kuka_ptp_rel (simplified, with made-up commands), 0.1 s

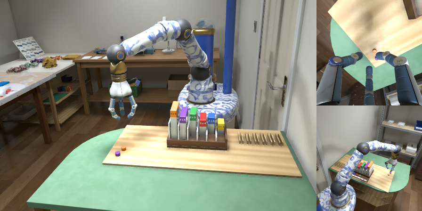R joints 16 39 -30 72 20 74 -71, 517 -301 150, 1 0 -100, 91 42 1, 37, tips 0 -26 147, 23 13 147, -23 13 147. Torso joints 514. Base. Camera 1473 51 596, -91 -19 -38, -18 98 -5

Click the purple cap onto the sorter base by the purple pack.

PTP_REL {A1 1.34, A2 4.59, A3 1.10, A4 -6.44, A5 0.38, A6 1.96, A7 0.12}
